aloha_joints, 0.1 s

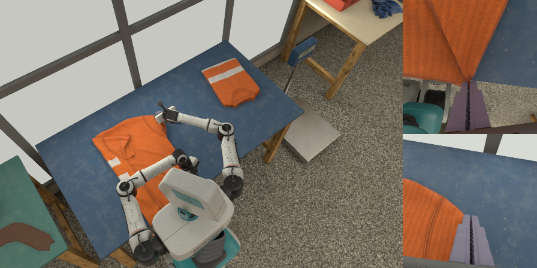R joints 83 38 -85 73 -124 56 44, 736 -258 69, 68 0 -74, 0 -100 0, 2. L joints 85 -11 -89 85 -72 78 115, 236 -190 41, -40 -20 -90, 38 -93 3, 2. Torso joints 271. Base. Camera -229 217 1684, 37 -32 -87, -62 -79 3
[1.480, -0.195, -1.559, 1.477, -1.265, 1.353, 2.012, 0.02, 1.454, 0.659, -1.489, 1.281, -2.156, 0.975, 0.775, 0.02, 0.271, 0.000, 0.000, 0.000]

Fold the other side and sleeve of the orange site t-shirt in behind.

[1.491, -0.178, -1.547, 1.505, -1.261, 1.360, 2.005, 0.01, 1.478, 0.666, -1.480, 1.292, -2.136, 1.003, 0.750, 0.00, 0.271, 0.000, 0.000, 0.000]
